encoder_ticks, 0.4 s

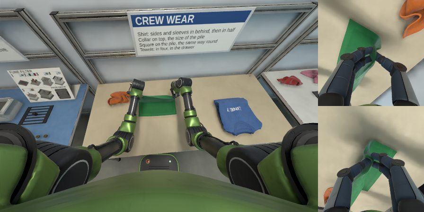R joints -6 20 84 19 -69 151, 643 -131 938, 0 0 -100, -83 -56 0, 0, tips 0 -8 145, 12 8 146, -12 7 146. L joints -10 16 93 -23 -75 -144, 614 164 953, 0 -1 -100, 90 44 0, 0, tips 0 10 144, 12 -3 146, -12 -2 145. Torso joints 715. Base. Head 0 60. Camera 101 0 1703, 49 0 -87, 0 -100 0
1983,2274,3006,2264,1268,3763,0,0,-8,145,12,8,146,-12,7,146,1929,2228,3101,1787,1190,407,0,0,10,144,12,-3,146,-12,-2,145,715,0,0,2048,2049,2733

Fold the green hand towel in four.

1983,2316,2888,2276,1342,3735,0,0,24,123,12,-19,132,-12,-19,132,1938,2262,3000,1783,1257,427,0,0,-21,123,12,21,131,-12,22,131,715,0,0,2048,2049,2733
